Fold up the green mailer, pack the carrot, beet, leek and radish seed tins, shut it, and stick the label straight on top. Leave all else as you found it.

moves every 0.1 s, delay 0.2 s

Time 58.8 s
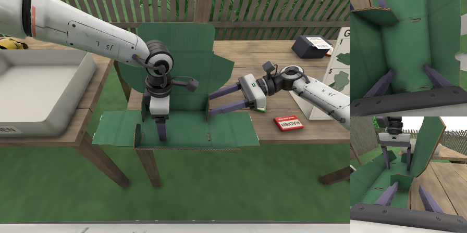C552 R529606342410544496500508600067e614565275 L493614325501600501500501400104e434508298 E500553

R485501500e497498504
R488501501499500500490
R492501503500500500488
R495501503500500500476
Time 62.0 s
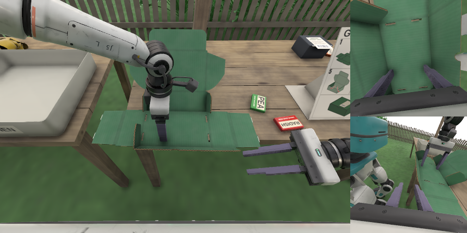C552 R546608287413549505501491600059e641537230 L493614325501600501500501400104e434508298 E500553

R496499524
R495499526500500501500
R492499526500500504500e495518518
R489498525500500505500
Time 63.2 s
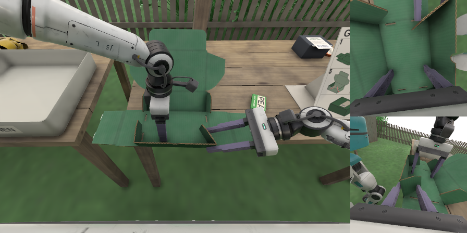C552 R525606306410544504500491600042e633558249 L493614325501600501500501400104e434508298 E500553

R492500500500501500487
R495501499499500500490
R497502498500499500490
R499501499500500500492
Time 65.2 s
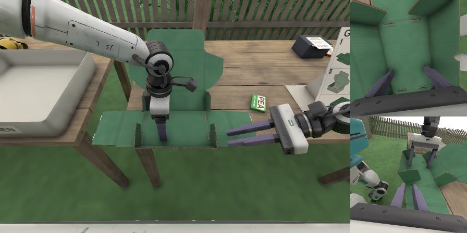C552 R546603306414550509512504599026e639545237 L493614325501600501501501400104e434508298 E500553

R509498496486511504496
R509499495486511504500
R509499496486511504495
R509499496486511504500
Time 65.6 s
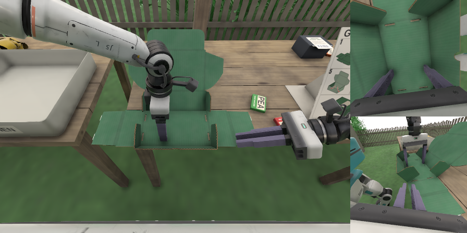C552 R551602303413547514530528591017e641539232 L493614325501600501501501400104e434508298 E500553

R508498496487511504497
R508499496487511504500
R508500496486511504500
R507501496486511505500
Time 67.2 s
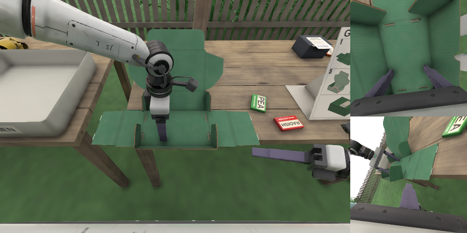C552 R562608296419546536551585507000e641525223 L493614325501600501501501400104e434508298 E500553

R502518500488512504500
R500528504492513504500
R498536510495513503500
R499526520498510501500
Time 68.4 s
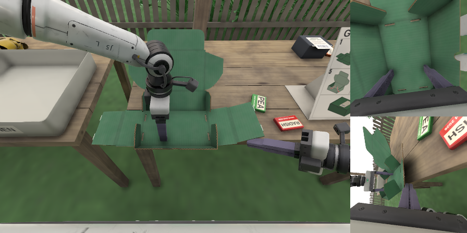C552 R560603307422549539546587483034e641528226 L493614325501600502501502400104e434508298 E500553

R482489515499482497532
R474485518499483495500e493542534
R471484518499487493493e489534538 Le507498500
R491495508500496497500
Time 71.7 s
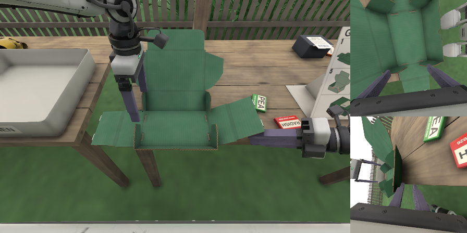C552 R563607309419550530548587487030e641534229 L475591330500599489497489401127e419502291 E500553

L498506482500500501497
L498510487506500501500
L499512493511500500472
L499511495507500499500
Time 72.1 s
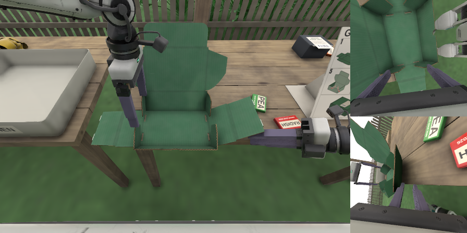C552 R563607309419550530548587487030e641534229 L475591324500600493497493400127e416498288 E500553

L499511497500501500460
L499512498498501500474
L499511498499501500474
L499511497
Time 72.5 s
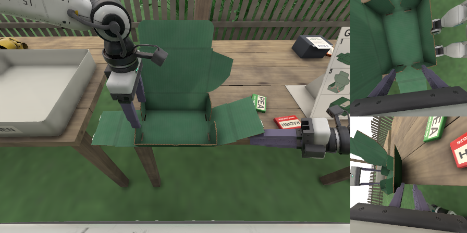C552 R563607309419550530548587487030e641534229 L475594323500600500496500400075e415498287 E500553

L499511499500501500490e503501502
L499512498
L499511498500501500500
hold
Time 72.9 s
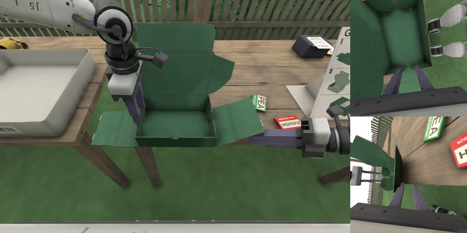C552 R563607309419550531548587487030e641534229 L475595323501600500495500400045e415498288 E500553

hold
hold
L499512496499500501493
L499514496
hold
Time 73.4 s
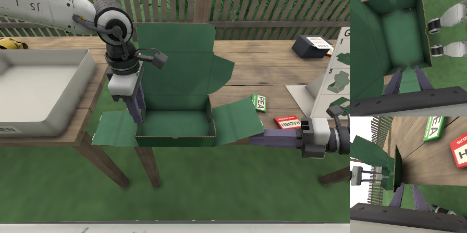C552 R563607309419550531548587487030e641534229 L475595323501600501495501400045e415498288 E500553

hold
hold
hold
hold
R490487503500497499531
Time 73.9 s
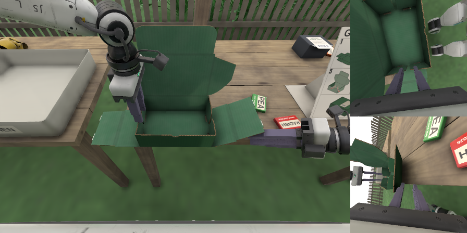C552 R563607309419550531548587487030e641534229 L475596323500600501495501400036e416498288 E500553

R481475506500493499540
R478476510499489499540
R478483513499487497540 L499511496499500500500
R474485515499487495540
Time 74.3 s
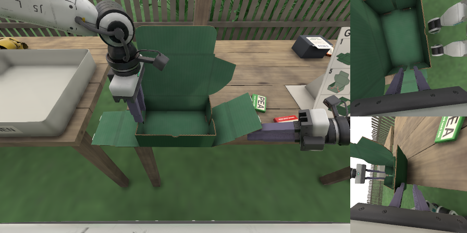C552 R556599311417551522550586492030e641539232 L475596323500600501495501400036e416498288 E500553

R470485516500489494536
R470488511500494499500
R472493504500498504513
R474496500500500504500
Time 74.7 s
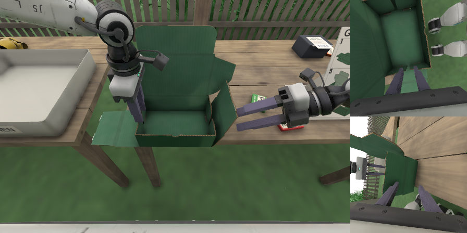C552 R544593316417556509556583500069e636553245 L475596323500600501494501400036e416498288 E500553

R474497500500500502495
R478500500
R483502500500500500495
R486503500500500498500
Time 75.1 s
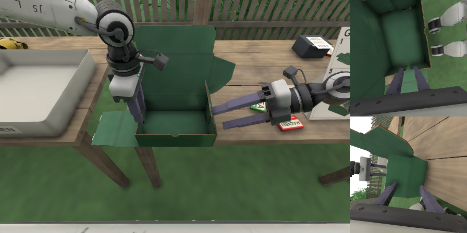C552 R533592316415553508553585500074e633557249 L475596323500600501494501400036e416498288 E500553

R488504500500500495495
R491506500500500490500e496495514
R495509500499500484496
R497511500499500481500
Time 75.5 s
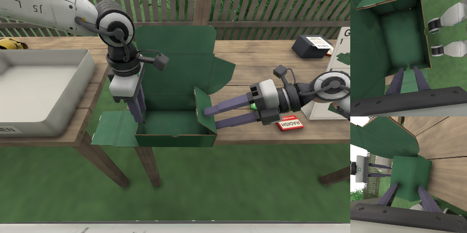C552 R529594316422562509562579501065e632557254 L475596323500600501494501400036e416498288 E500553

R498512500500500481497
R499509501500500482500
R498507501500500483500
R498506501500500483500
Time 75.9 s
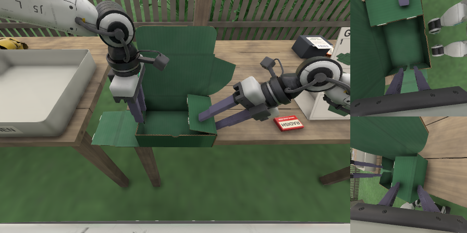C552 R528597316442581508581559500062e627555264 L475596323500600501494501400036e416498288 E500553

R498506501500500483496
R499506501500500482500
R500507500500500482497
R500507500499500483500
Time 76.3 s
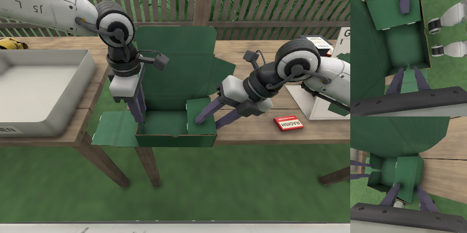C552 R527600316465593509594535501055e618553276 L475596323500600501494501400036e416498288 E500553

R500508500499500483491 L497511496
R502513501500500483500
R502518501500500484490 L498509496499500500504
R504526500500500488493 L501494496499499496500
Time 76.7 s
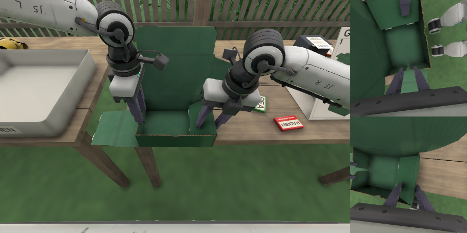C552 R528603317487599509599513500046e607551287 L475596323501600501494501400036e415498288 E500553

R502531500500500493500 L506480498500497492500
R503522499500500496500 L513478502502495487500
R502508500500500499483 L518487502502495483500
R504502500 L518495503501495482500
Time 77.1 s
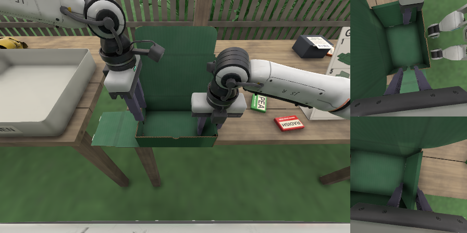C552 R530612316500600509600500500037e601553290 L478590322512599501499502400040e409498285 E500553

R507500500500500501490 L518497503501494482500
R507497500500500500490 L519496503501494482500
R505495500500500500490 L519497502501494482500
R503497500500500500490 L518498503501494481500e482516493
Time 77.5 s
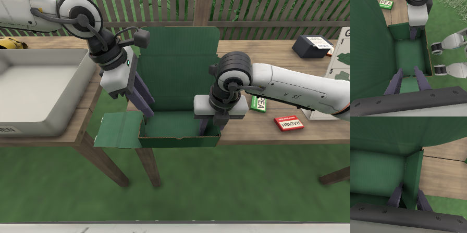C552 R532612316500600509600500500030e603553289 L486588324538592506508503400040e399504282 E500553

R501499500500500500490 L520497503502495481495
R500499500500500500490 L522497502502495482500
R500500500500500499490 L524498503502494482486
R500501500500500499490 L528500503503494482500
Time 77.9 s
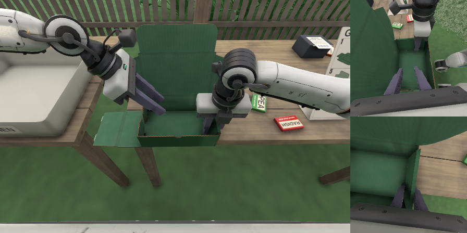C552 R533611316499600509600501500023e604553288 L495586325561578512517502401040e393512280 E500553

R500501500499500499490 L532501503504495482487
R500501500499500499491 L538502504504495482500
R500501500500500500492 L543502504504495482500
R500500500500500500495 L546502502505495482500e543485526
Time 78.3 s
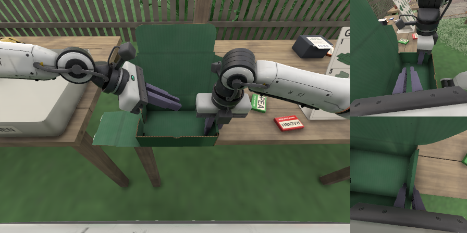C552 R533611316500600509600500500010e604553288 L509587327578558521526501403013e394519283 E500553

R500500500500500500495 L545502503505495482500e546492527
L537506505505495485500e533517522
R500500500 L529510503504496488500e517535515
L516507502502498493500
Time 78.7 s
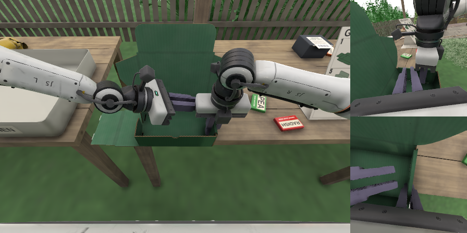C552 R533611316500600509600500500009e604552288 L530589328589533531533500406013e410519293 E500553

L505502501
hold
hold
R500500500500500500506 L500506500
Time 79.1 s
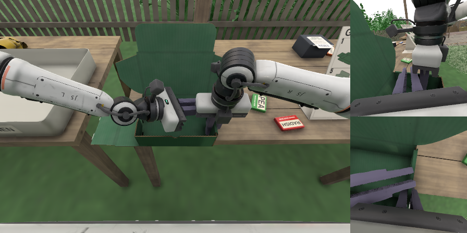C552 R533611316500600509600500500009e604552289 L532590328590529532534500406013e412526295 E500553

L500512500e500513501
R500501501 L499516500e498520500
R500501501 L498520500e498519500
R499502500 L498523500499500502497e501514500
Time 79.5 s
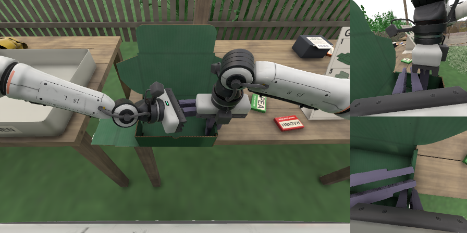C552 R533612317500600509600500500009e604553288 L533591329591527533534500406014e411531295 E500553

R499503500 L498526500e505510502
R499505500 L498529500e507506503
R499507500 L498532500497499507497e507506503
L498532501496499507500e507505503
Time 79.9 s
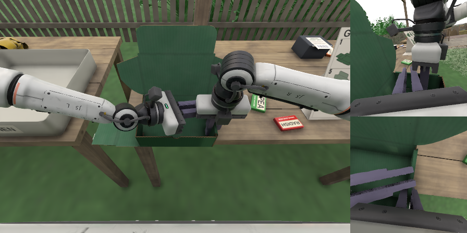C552 R533612317500600509600500500009e604553289 L533592329592522533534501406011e410536295 E500553

Le509501504
hold
hold
hold
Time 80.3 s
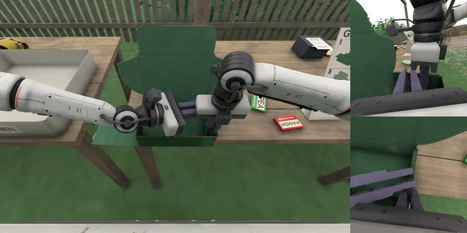C552 R533612317500600509600500500009e604553289 L533592329592521534535501406011e409538295 E500553

hold
R499501501499500500517 L483518496494499508500
R499497501 L468505490491498507500
R502496502 L457500484487496504500
L462488484486494499500e467480477
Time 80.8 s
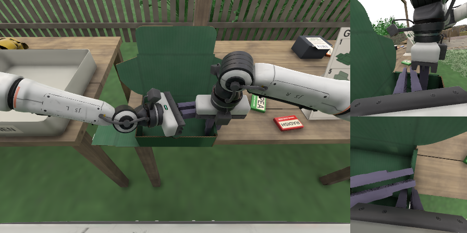C552 R532612316501600509600499500009e603553288 L526593326590527534536496407011e403534291 E500553

L464492483485493498500
R501498500 L464493484484492497500
R500478500 L464494484484492496500
R499457500501499500500 L464493485484493496500
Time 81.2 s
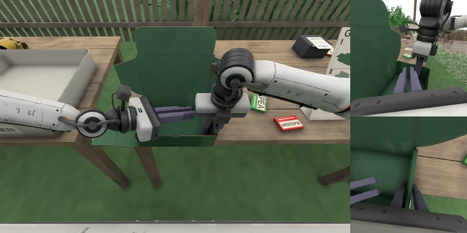C552 R532611317500600508600500500026e604553288 L512590320588531536544477413011e388529279 E500553

R496452501502497501500e497468508 L464494484484493496500
R492459502502494501500e498466507 L465494484485493495500
R487476504504489502500 L465495484485493495500
R481492505506485503500 L465497485484492496500
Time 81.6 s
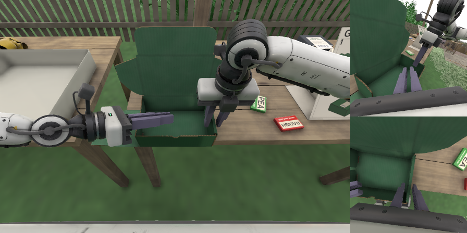C552 R531592317499599511600501505026e603540291 L494586312585534539552452429011e373531259 E500553

R479501506507483504500 L466501486484492496500
R480503506507483504505 L466505488484493496503
R482506505507483504500 L465510489484493496500
R484509505507483504512 L466513490485492495496
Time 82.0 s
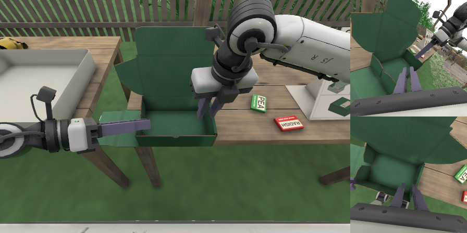C552 R523590319491598518596504526026e601540292 L480586306583538540555435447011e366535236 E500553

R487512506507483504500 L466516490485492495500
R488515505508483504521 L466518490484493496486
R489517505508484504500 L466519491484493496500
R490518505507484504509 L467520492484493496500
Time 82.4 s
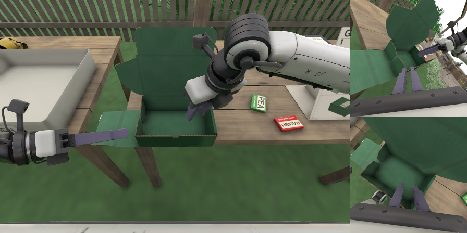C552 R517594322480595525586505551046e603545290 L465592301582541541554421471001e366537218 E500553

R490519505507483504500 L469522492485492496500
R491520504507483504508 L473526493485492496500
R492521504507484504500 L478532494485492496500
R492523504506486503500 L482535496486492496500e497496514
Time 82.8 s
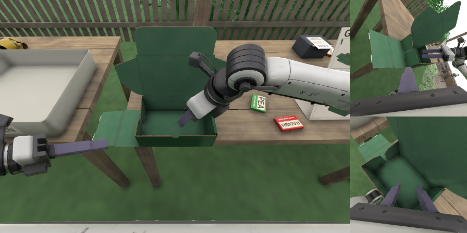C552 R512603323467590528570503571064e607551287 L451601297580545540551414497000e367537210 E500553

R495520503504492502500 L491532499491493497500e497496519
R499516501 L498528502496493499500e498500519
R501515500 L501525504499493499500e499502519
R500513499 L500523506499494499500
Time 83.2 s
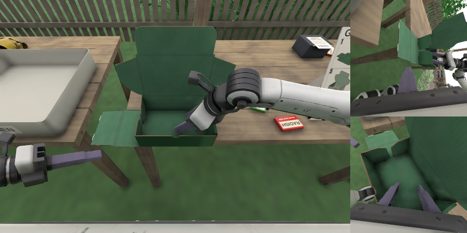C552 R509612325459587529557499582064e609555284 L445616296577547542544412518000e366536217 E500553

R500514499 L499517517500494500500
L500506527500495500500
L499486521
Re497506501 L498467510500500500527e500493478
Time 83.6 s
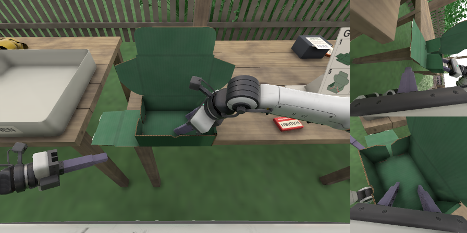C552 R509613325458586530557500582064e610556284 L445623302574547548542412521000e365537228 E500553

L501458507500504501500
L505457509499510502540
R500514499 L508467511499514502540
L511479511499517502540
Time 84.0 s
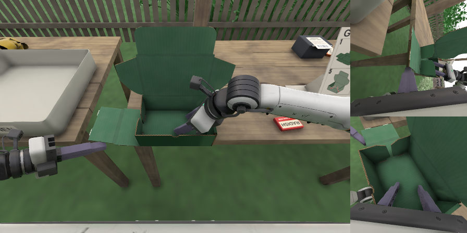C552 R509612325458586530557500582064e609556284 L445606307576548543544412519000e365535222 E500553

L515484513499518502540
L519486515499518503540
L527485517499517505524
L534483518499515506500
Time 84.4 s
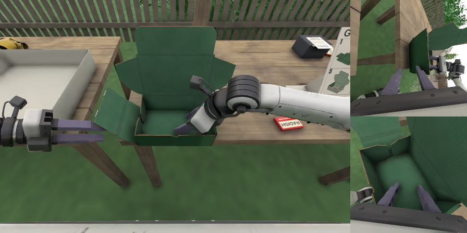C552 R509612325458586530557500582064e609556284 L450599311583551524550414509070e366537235 E500553

L534487512500508502500
L529492505500502497500e506499519
L526496501500500496500
L525497501500500498495
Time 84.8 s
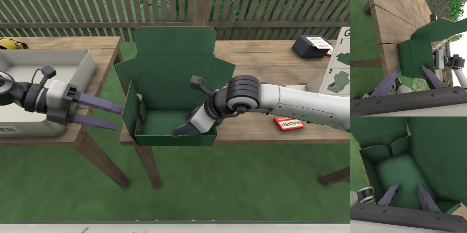C552 R509612325458586530557500582064e609556284 L465593317583554509555416500083e369538250 E500553

L521500500
L517502501500500500491
L513503501500500501500
L511505501500500504495
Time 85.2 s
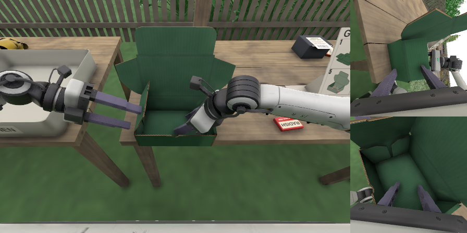C552 R509613325458586530557500582064e609556284 L475592317584553509553415500074e372538255 E500553

L508507500500500511500
L505509500500500516494
L504511501500500518500
L504512501500500518497e515479524
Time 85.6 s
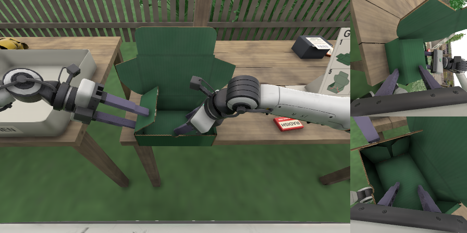C552 R509613325458586530557500582064e610556284 L478594317575565509565424500064e374534261 E500553

L504510501499500517500e516478524
L504508501499500516500e519479524
L503508501500500517500
L502508501500500517496
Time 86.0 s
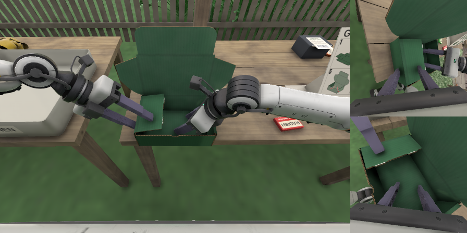C552 R509613325458586530557500582064e610557284 L479597317558581509581442500062e381525271 E500553

L501508501500500517500
L501508501500500516497
L501508501500499516500
L501509501500499517490
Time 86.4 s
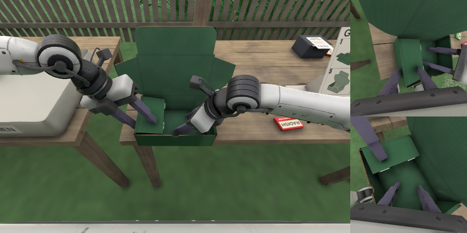C552 R509612325458586530557500582064e609556284 L479599317534593509594465499056e392516281 E500553

L498514501500500517500
R500511499499500499497 L499519501500500514490
R499492499e499492504 L498528501499500511500
R496472500500499501481e499484506 L499533501499500506500
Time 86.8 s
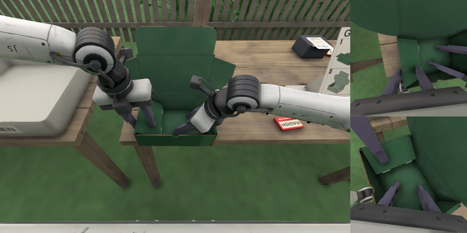C552 R509612326458586530557500582064e610556284 L478603317509599509600491500041e407510290 E500553

R487459503504497508500 L498523500500500503500
R480463502507495513465 L497509500501500501482
R478471503508495514500 L495501500
R477476503508494515488 L492500500500500500490
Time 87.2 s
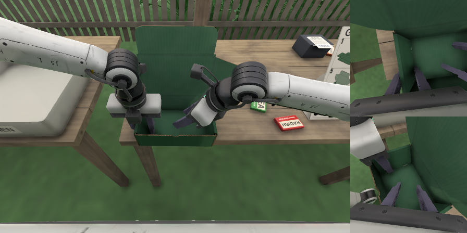C552 R504598326448580532554501584029e611552283 L477612317500600509600500500028e412513293 E500553

R476480504508494515500 L491498500500500501490
R475482504508495515495 L494496500500500502490
R473488503508494516500 L497497500500500501491
R471493503508494516500 L499499501500500501493
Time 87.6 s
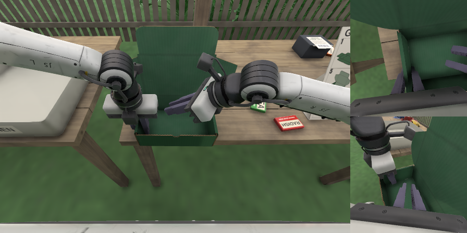C552 R495590327432564535547502588012e612556281 L475612316501600509600499500015e409512291 E500553

R469498502508495515500e491520498 L500500501500500501495
R469501502507495515500 L501500500500500500495
R473507502507495513500
R478509501506496510500 L500500500
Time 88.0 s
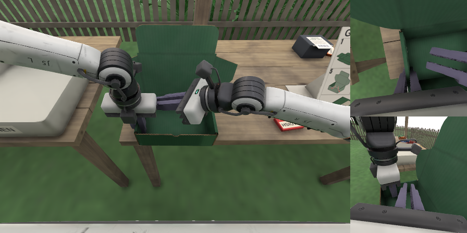C552 R481588328415540534538501593012e609565280 L474611317500600509600500500008e409512291 E500553

R488507501503498506500
hold
hold
hold
